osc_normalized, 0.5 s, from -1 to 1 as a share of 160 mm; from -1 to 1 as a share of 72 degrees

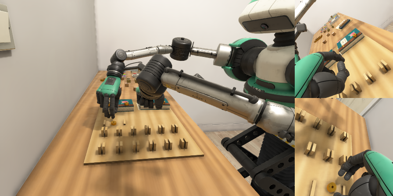R 678 -64 59, 1 0 -100, 30 95 1, 31, tips 15 24 124, 24 70 125, 6 70 126, -10 40 66, -21 39 59. L 541 55 102, -2 -26 -97, 7 96 -26, 0, tips 33 -78 95, 28 -110 121, 5 -40 64, -10 -37 58, -22 -38 54. Base. Camera 626 559 330, -12 -94 -32, -99 11 3

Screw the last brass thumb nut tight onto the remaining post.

[0.000, 0.007, -0.190, 0.000, 0.000, 0.000, 0.35, 0.000, 0.000, 0.000, 0.000, 0.000, 0.000, 0.000, 0.000, 0.000, 0.000, 0.000, 0.000, 0.000, 0.000, 0.000, 0.000, 0.000, 0.000, 0.000, 0.000, 0.000, 1.00, 0.000, 0.000, 0.000, 0.000, 0.000, 0.000, 0.000, 0.000, 0.000, 0.000, 0.000, 0.000, 0.000, 0.000, 0.000, 0.000, 0.000, 0.000]
